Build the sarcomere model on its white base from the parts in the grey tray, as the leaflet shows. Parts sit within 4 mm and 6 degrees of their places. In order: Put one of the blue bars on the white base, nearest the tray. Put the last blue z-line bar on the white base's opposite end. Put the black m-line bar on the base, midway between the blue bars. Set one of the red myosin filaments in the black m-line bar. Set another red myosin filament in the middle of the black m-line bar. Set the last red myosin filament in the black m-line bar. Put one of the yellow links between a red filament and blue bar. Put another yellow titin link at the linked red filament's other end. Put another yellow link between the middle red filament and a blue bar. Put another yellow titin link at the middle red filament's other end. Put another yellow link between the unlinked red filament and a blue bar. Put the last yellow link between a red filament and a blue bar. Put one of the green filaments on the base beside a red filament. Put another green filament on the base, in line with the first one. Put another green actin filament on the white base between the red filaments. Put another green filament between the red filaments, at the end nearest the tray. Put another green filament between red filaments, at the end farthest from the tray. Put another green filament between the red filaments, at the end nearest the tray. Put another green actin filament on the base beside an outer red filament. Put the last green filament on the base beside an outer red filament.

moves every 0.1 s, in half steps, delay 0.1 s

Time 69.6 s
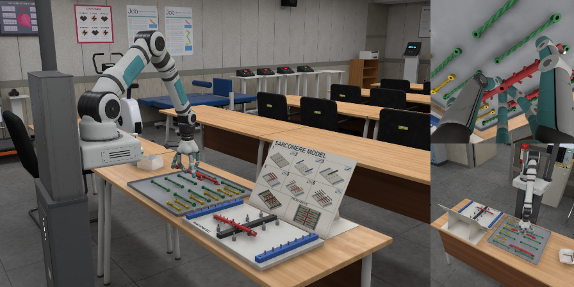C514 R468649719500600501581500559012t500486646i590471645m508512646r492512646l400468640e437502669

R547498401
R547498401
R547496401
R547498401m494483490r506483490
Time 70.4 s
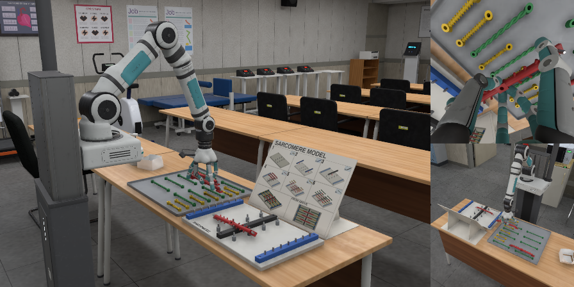C514 R489648678500600501581500559012t500486646i589471645m508512646r492512646l400468640e451496648

R547498401m494483490
R549498401r505483490
R547498401
R547498401
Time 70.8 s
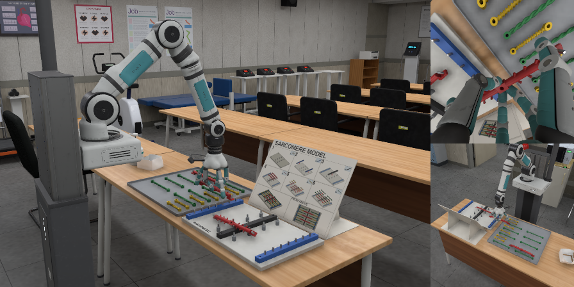C514 R500648657500600501581500559012t500486646i589471645m508512646r492512646l400468640e457495637

R547498401
R547498401
R547500401
R547498403
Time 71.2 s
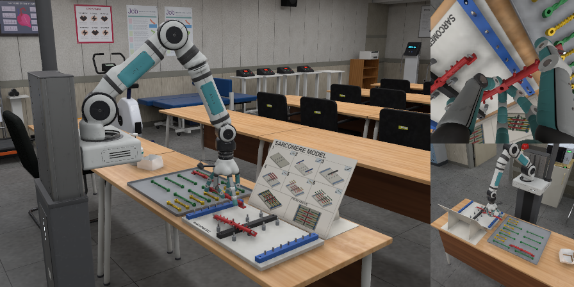C514 R510648636500600501581500559012t500486646i589471645m508512646r492512646l400468640e463496624

R547498403m495483490
R547500403
R545504407
R538510418
